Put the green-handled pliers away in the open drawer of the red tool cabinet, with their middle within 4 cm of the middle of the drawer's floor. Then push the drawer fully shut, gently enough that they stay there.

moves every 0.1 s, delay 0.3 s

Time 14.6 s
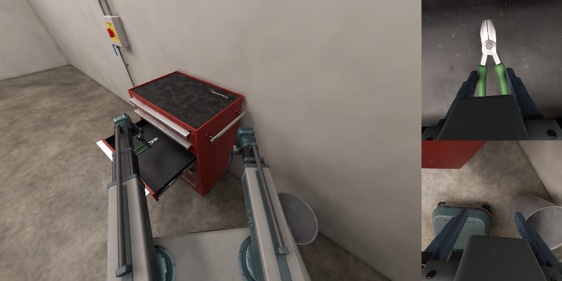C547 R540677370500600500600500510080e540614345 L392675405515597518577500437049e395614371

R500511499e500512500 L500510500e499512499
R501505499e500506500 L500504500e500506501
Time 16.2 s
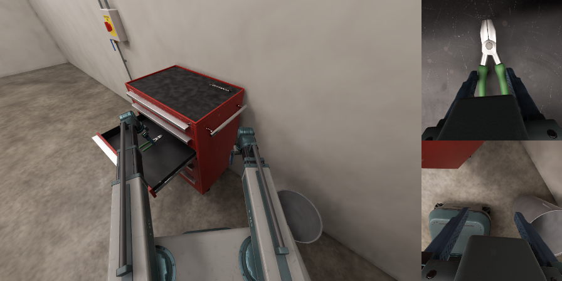C547 R540677370500600500600500510080e540614345 L399675413515597519577500437049e400614378

hold
hold
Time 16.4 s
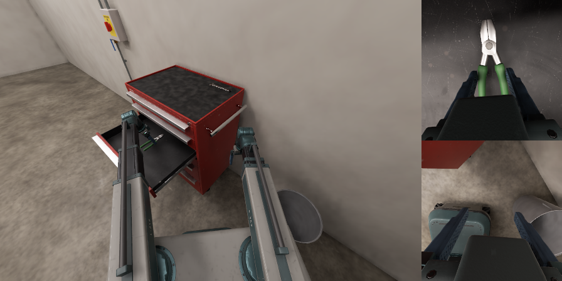C547 R540677370500600500600500510080e540614345 L399675413516597519577500437049e400614378

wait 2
R500501499 L500500499
R500507499e500508501 L500506499e500508499
R500513500e500514501 L500512499e500514499
R500513500e500514501 L501512499e500514500
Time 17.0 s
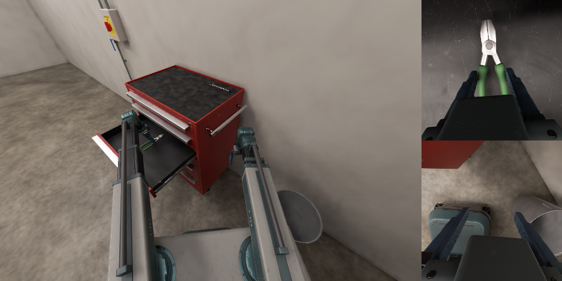C547 R540677370500600500600500509080e540614345 L399675413516597519577500437049e400614378

R500507499e500509501 L501506499e501509500
hold
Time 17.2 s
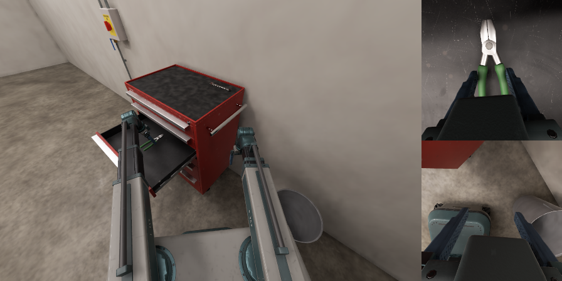C547 R540677370500600500600500509080e540613345 L399675413516597519577500437049e400613378

hold
L500498499500500500531
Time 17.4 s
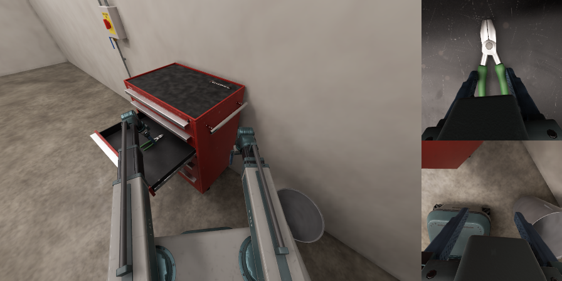C547 R540677370500600500600500509080e540614345 L399675413516597519577500437049e400614378

hold
hold
hold
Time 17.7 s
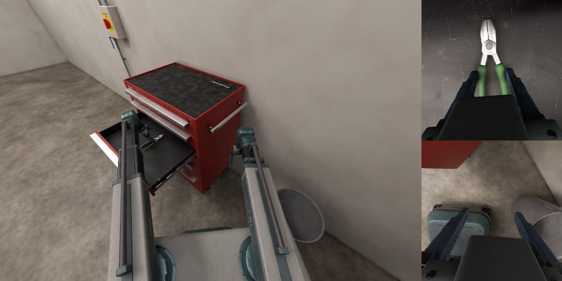C547 R540677370500600500600500510080e540614345 L399675413516597519577500437049e400614378

hold
L500499500
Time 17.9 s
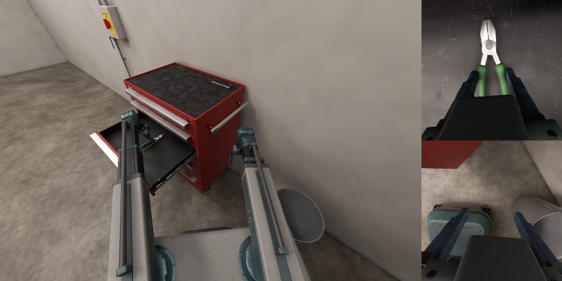C547 R540677370500600500600500510080e540614345 L399675413516597519577500437063e400614378

hold
hold
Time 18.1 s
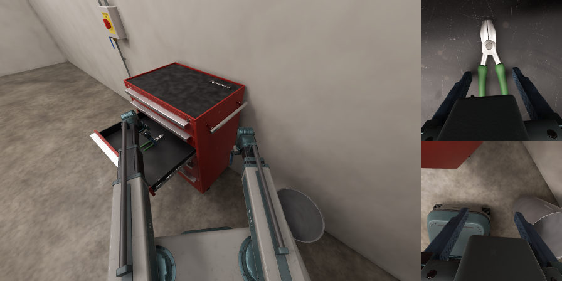C547 R540677370500600500600500510080e540614345 L399675413516597519577500437080e400614378

L500496498504500497500
L499492497508500494500
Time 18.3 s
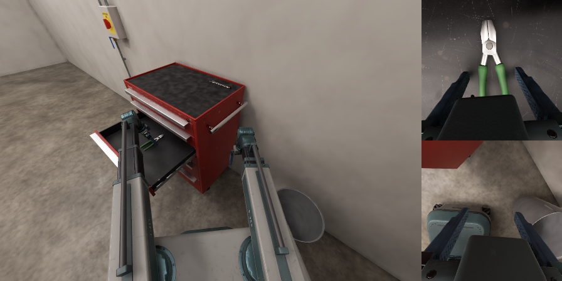C547 R540677370500600500600500509080e540614345 L399675413516597519577500437080e400614378

L495489494511500492500
L493485491513500490500
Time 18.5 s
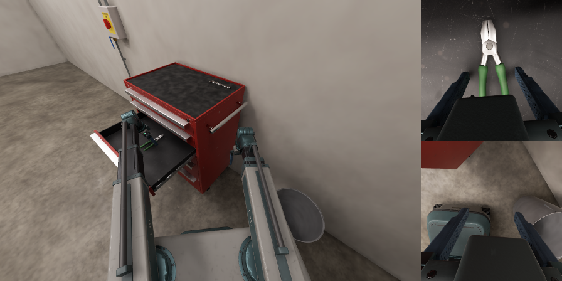C547 R540677370500600500600500510080e540614345 L399674413519596522577500437080e399614377

L490481487514500489500
L488479484514500488500
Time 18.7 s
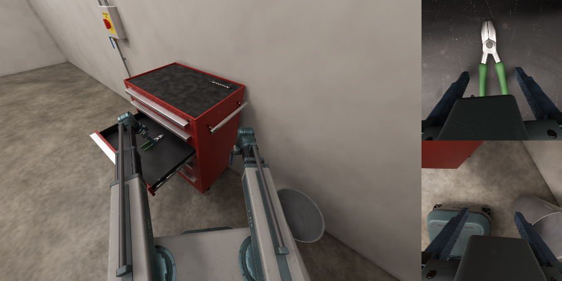C547 R540677370500600500600500510080e540614345 L398673412523593528577500437080e396614371

L484477479514500489500
L480475475514500489500
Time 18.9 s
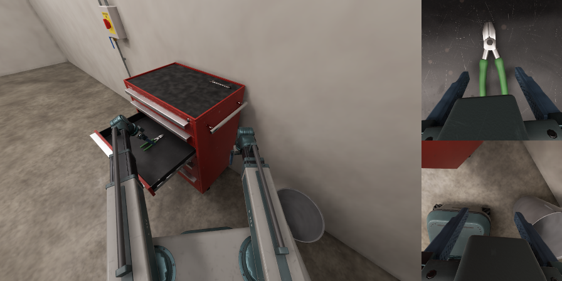C547 R540677370500600500600500509080e540614345 L396669409531587538577500437080e390614363

L477475470513500489500
L474476467511500490500
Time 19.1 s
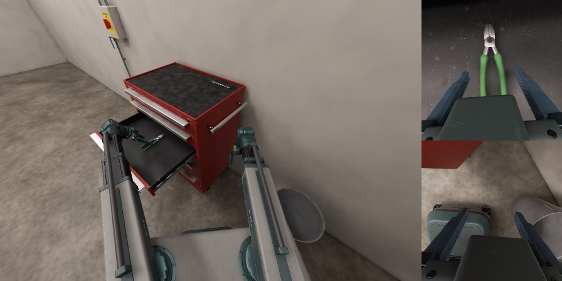C547 R540677370500600500600500509080e540614345 L392664405538580547577500437080e384614355

L472479465510500492500
L471482464508500494500
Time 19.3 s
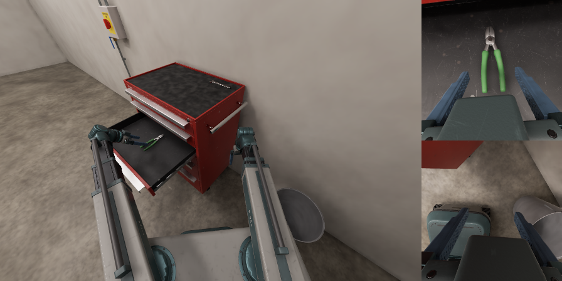C547 R540677370500600500600500510080e540614345 L387659399544572554578500437080e376614345

L470487462505500496500
L470493462502500498500
